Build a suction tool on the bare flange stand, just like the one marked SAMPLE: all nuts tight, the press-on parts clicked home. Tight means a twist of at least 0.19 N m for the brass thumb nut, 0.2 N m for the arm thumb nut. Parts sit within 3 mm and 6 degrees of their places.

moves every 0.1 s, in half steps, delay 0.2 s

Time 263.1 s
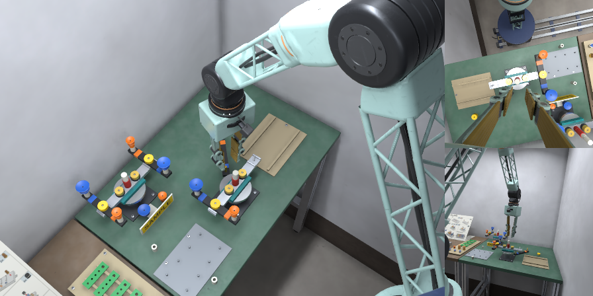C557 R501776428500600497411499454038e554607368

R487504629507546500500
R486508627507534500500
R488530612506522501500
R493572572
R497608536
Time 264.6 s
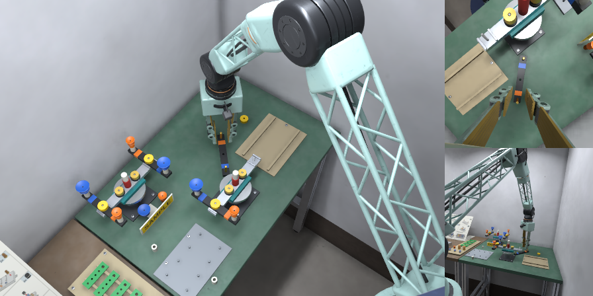C557 R497810465500600500401500488038e541635402

R498530501
R500546500
R502550499
R500542500
R500528500
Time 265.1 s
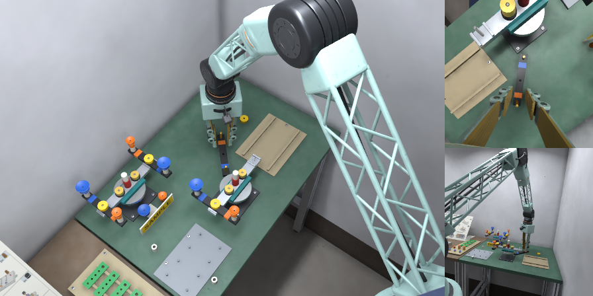C557 R497818464500600500401500488038e538640405

R502512499
R500504500
hold
R500500500500500500474
hold
hold
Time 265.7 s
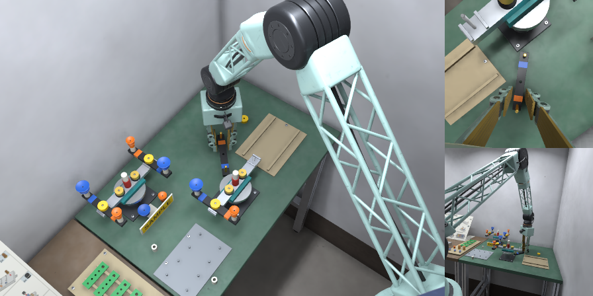C557 R497822465500600500401500488038e537642407

hold
hold
hold
hold
hold
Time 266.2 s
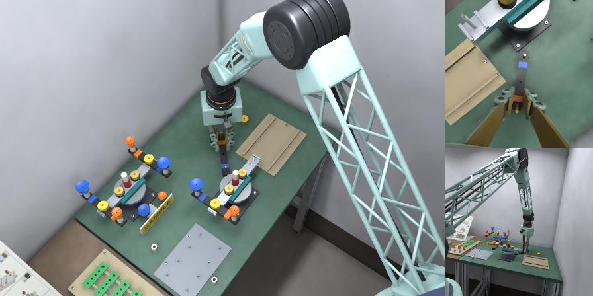C557 R497822465500600500401500488023e537642407

R500480500
R500456500
R500422500
R501402497499494498500
R508386490499472498500
R517386479499446498500
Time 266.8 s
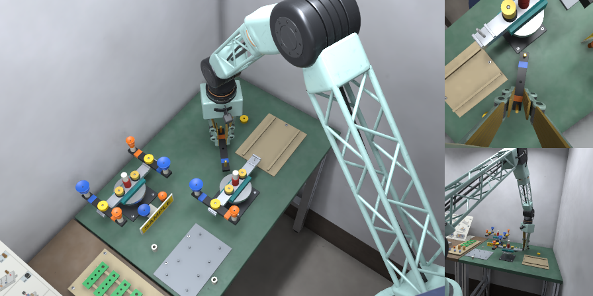C557 R497811465499600501401499488023e540637403

R534406458499432498500
R550432438496428498500
R563468425496428498500
R567494420496434498500
R554516433496458498500
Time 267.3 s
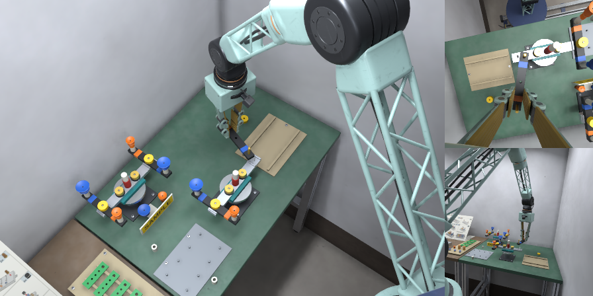C557 R507786452499600502425500434023e553616384

R537522454495482496500
R517522479495494496500
R507512493
hold
hold
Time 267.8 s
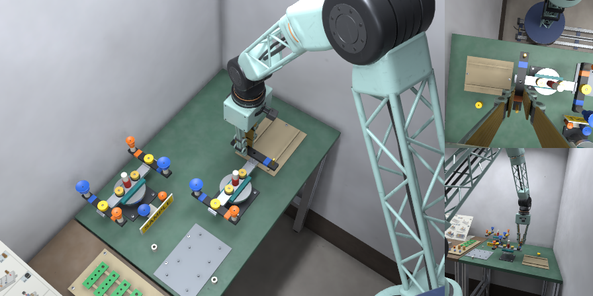C557 R515790442500600500440500420023e557613381

hold
R500502500
R500504500
R500506500
R500508500
R500510500
